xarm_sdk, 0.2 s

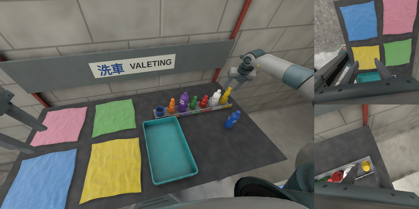R 650 -637 143, 22 -12 -97, -48 -88 0, 56. L 374 309 343, 0 -14 -99, 100 1 0, 61. Base. Head -12 48. Camera 132 -17 686, 65 -14 -74, -21 -98 0
right.set_servo_cartesian([649.8, -636.7, 143.0, -179.9, -14.4, -28.5])
right.set_gripper_position(371)
left.set_servo_cartesian([373.5, 308.8, 343.5, 179.9, 8.2, 90.3])
left.set_gripper_position(405)
base.move(0.0, 0.0, 0.0)
head.move(-12.0, 47.9)

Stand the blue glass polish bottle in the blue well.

right.set_servo_cartesian([649.1, -635.8, 146.7, -179.9, -14.4, -28.5])
left.set_servo_cartesian([373.6, 309.0, 343.4, 179.9, 8.2, 90.3])
base.move(-0.1, 0.1, 0.0)
